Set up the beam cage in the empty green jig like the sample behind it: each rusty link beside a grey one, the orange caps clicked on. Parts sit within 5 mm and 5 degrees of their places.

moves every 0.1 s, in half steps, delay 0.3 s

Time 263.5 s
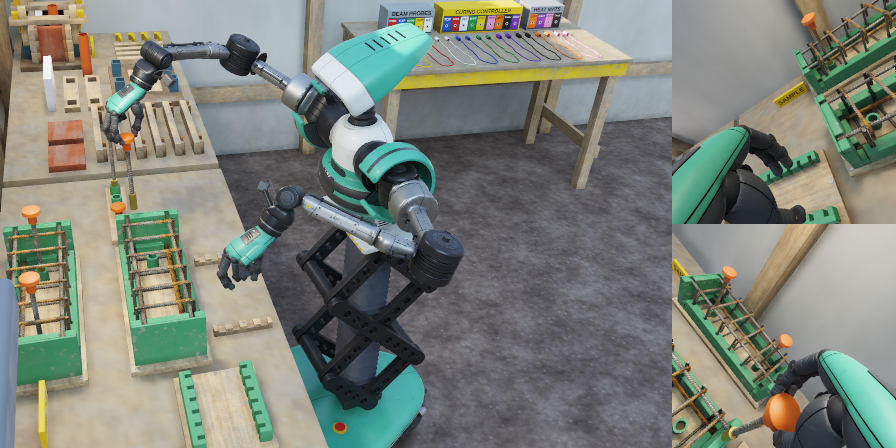C533 R386720677501600501422501438031t505523623i527566625m509574625r490543556l480538554e447692763 L470747577500600500588500548041t515481625i524426625m506426626r491460565l479461560e572719568

R545500394498486501500e495492428
R545500394500486500500e499492422
R545498396500486500500e502494419
R545498396500486500500e507498415
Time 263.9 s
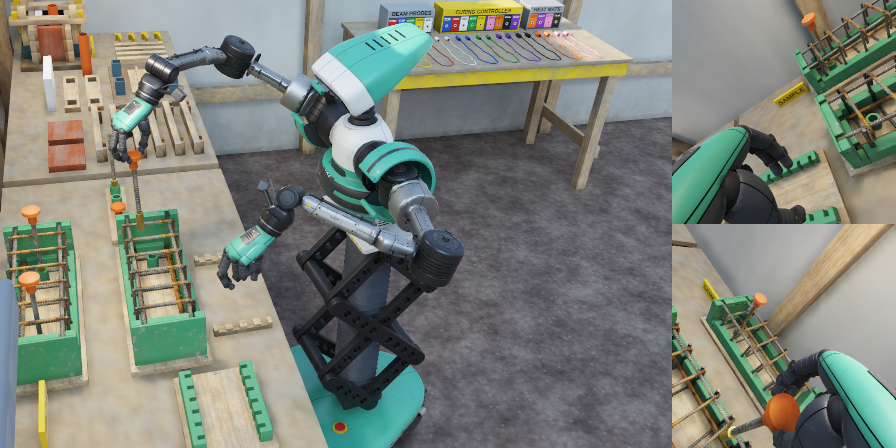C533 R396720655501600501428501431031t505523623i527566625m509574625r490543556l480538554e445688749 L470747577500600500588500548041t515481625i524426625m506426626r491460565l479461560e572719568

R545500396498486501500e511502414
R544500397498488501500e518502408
R542498399498488501500e524504408
R542500404500488500500e530512408
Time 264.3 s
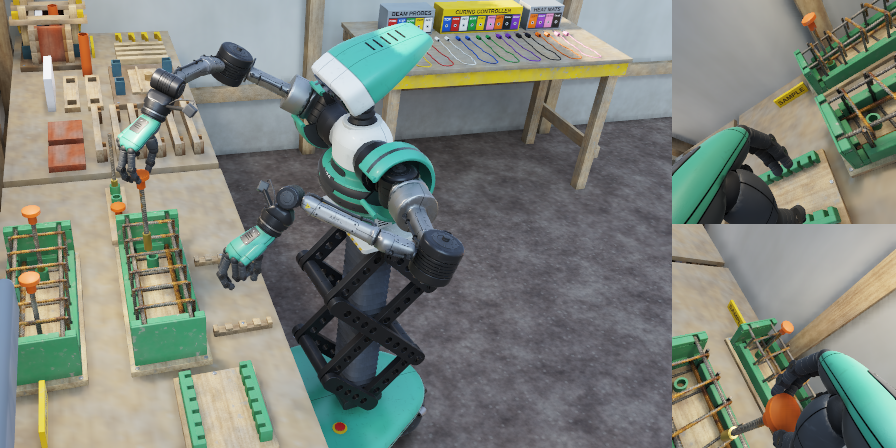C533 R407720630501600501437502423031t505523623i527566625m509574625r490543556l480538554e446688726 L470747577500600500588500548041t515481625i524426625m506426626r491460565l479461560e572719568

R537500416500488500500e533514417
R532500430498490501500e529518429
R521498451498494501500e523520448
R513498470500496500500
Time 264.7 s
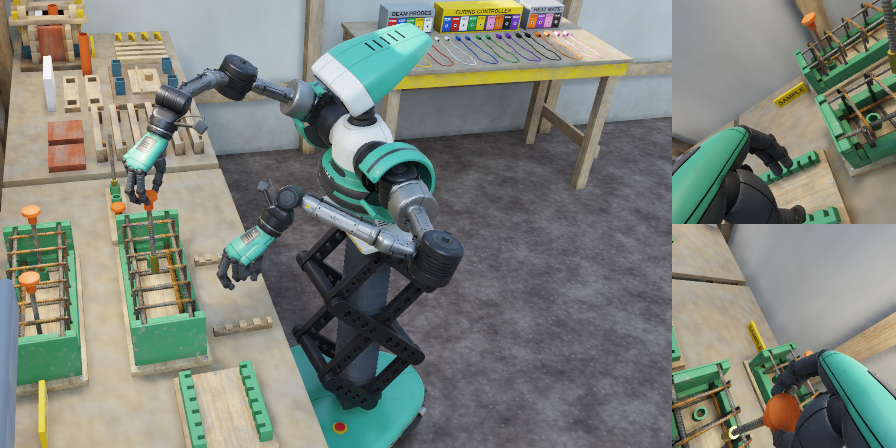C533 R415721611502600501443502418031t505523623i527566625m509574625r490543556l480538554e451689711 L470747577500600500588500548041t515481625i524426625m506426626r491460565l479461560e572719568

R506498487
R503498497
hold
hold
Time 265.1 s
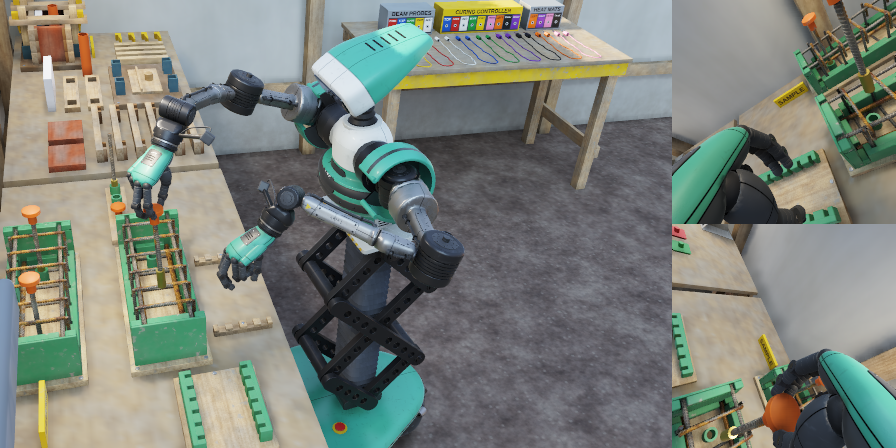C533 R420721600502600501448502415031t505523623i527566625m509574625r490543556l480538554e456692699 L470747577500600500588500548041t515481625i524426625m506426626r491460565l479461560e572719568

hold
hold
R501496502
hold
R501496502
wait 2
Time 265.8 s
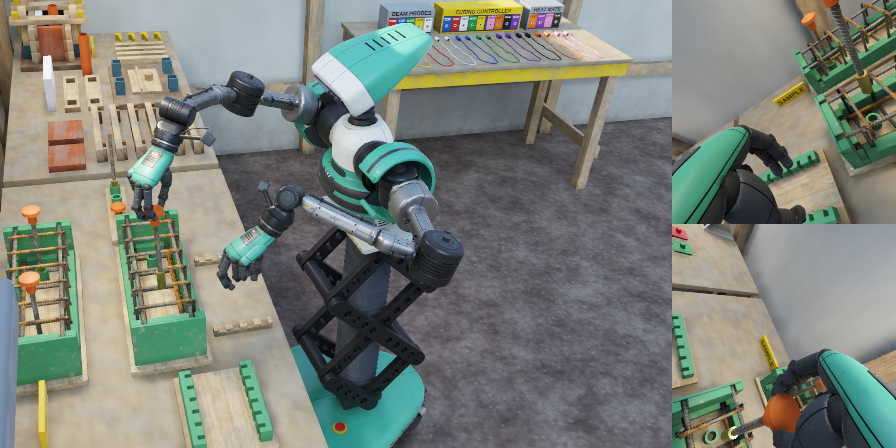C533 R420721599502600501448502415031t505523623i527566625m509574625r490543556l480538554e457693698 L470747577500600500588500548041t515481625i524426625m506426626r491460565l479461560e572719568

R506508498496500501500
R511522496494500502500
R511536496
R506544498
R502552499
